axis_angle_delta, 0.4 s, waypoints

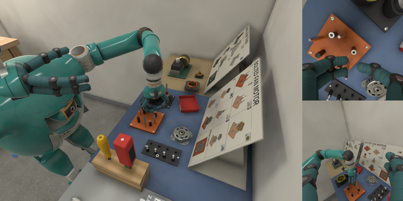R 385 -54 1213, 53 84 -9, 83 -54 -16, 126, tips 0 -75 146, 12 74 147, -12 74 147. L 480 191 870, -1 0 -100, 82 57 -1, 15, tips 0 17 129, 12 -15 131, -12 -15 130. Base. Camera 697 -286 1387, -33 68 -66, 92 39 -6

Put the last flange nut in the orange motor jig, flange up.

right position: 0.0 0.0 0.0
left position: 3.4 -7.3 2.3; rotation: 0.03 0.00 1.00 16.4; gripper: 1.5; thumb: 0.0 0.0 0.0; index: 0.0 0.0 0.0; middle: 0.0 0.0 0.0
base: 0.0 0.0 0.0
